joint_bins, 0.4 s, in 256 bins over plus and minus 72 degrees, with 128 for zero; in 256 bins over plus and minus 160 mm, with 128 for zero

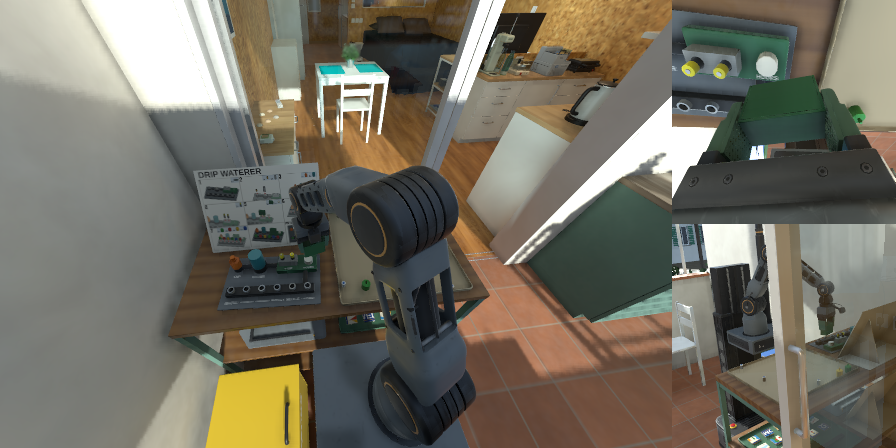R joints -24 22 106 -1 52 11, 461 175 141, 1 -1 -100, 24 -97 1, 67. Torso joints 486. Base. Head -7 47. Camera 19 157 693, 68 -8 -73, -12 -99 0

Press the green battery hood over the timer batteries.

115 141 109 128 135 167 157 128 128 128 128 128 128
